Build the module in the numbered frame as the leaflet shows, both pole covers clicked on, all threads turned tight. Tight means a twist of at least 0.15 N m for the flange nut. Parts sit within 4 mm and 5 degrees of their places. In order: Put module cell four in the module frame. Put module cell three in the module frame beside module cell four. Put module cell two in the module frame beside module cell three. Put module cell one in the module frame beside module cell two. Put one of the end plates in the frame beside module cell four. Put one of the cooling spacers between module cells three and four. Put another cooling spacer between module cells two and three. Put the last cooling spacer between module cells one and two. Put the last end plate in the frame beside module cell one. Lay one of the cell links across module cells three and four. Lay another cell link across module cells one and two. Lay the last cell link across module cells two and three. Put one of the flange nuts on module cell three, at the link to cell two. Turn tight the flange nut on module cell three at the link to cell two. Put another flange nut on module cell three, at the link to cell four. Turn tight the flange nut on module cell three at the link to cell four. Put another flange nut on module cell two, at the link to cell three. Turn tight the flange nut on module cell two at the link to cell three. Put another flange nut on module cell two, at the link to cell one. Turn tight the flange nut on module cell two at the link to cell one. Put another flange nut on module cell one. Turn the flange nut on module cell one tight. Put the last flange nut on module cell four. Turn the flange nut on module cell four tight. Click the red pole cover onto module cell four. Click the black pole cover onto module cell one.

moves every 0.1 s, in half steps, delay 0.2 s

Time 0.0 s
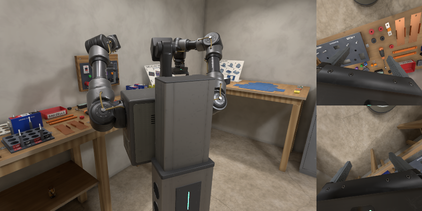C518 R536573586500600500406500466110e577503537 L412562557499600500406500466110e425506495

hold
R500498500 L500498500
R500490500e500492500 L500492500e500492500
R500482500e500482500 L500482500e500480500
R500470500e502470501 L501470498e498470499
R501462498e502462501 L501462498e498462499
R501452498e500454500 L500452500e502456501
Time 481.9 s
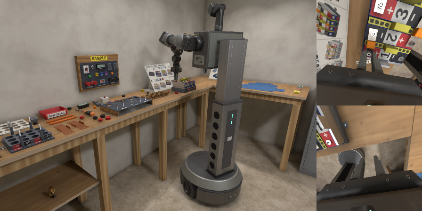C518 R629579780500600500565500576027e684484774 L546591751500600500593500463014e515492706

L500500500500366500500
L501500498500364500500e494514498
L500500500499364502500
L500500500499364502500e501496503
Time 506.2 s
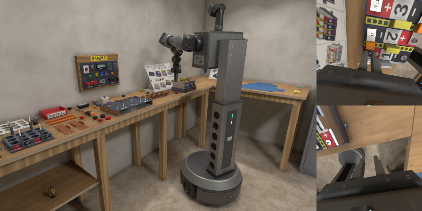C518 R629579780500600500565500576027e684484774 L546594751500600500570500429012e516492707

L500500500500474500500
L500498500500428500500e494510498
L500498500500404500500
L500498500500416500500
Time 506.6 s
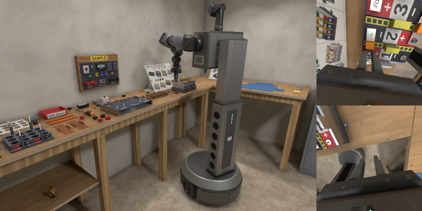C518 R629579780500600500565500576027e684484774 L546594751500600500582500443014e516493707

L500498500500446500486
hold
L498500499500492500500
hold
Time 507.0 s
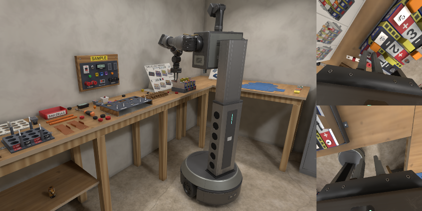C518 R629579780500600500565500576027e684484774 L546593751500600500598500481010e514496706

L501506498
L501516498
L501522498500518500500
L501524498500550500500
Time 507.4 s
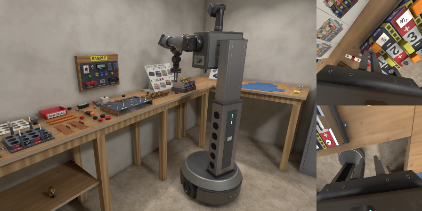C518 R629579780500600500565500576027e684484774 L546593751500600500598500481010e514496706

L501522498498578499500
L501520498498592499500
L501514498498578499500
L501506498498546499500
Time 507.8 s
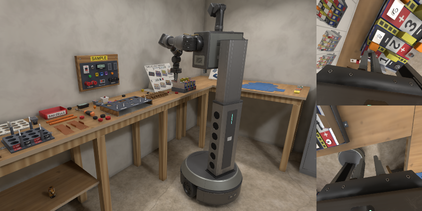C518 R629579780500600500565500576027e684484774 L546594751500600501583500444010e515494707

L501500498
hold
hold
hold
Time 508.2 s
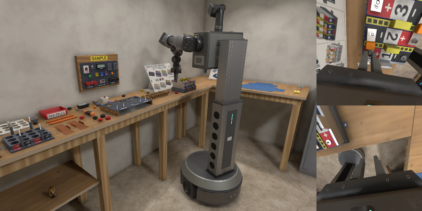C518 R629579780500600500565500576027e684485774 L546594751500600500571500429010e516492707

L501500498500502500500
L501500498500502500510
L501500498500502500504
hold
hold
